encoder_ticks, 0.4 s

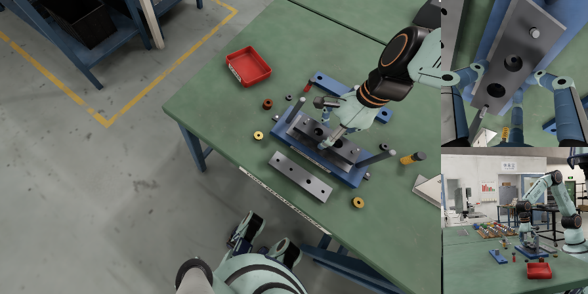R joints -20 12 105 -4 57 21, 397 145 55, -8 -2 -100, 100 1 -8, 47, tips 0 -49 146, 16 16 143, -16 16 143. Torso joints 160. Base. Camera 26 245 534, 28 23 -93, 62 -78 0
1825,2190,3237,2007,2700,2286,47,0,-49,146,16,16,143,-16,16,143,160,0,0,2048

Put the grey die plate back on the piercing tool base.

1829,2189,3234,2010,2707,2281,32,0,-6,131,18,-12,136,-18,-11,136,160,0,0,2048
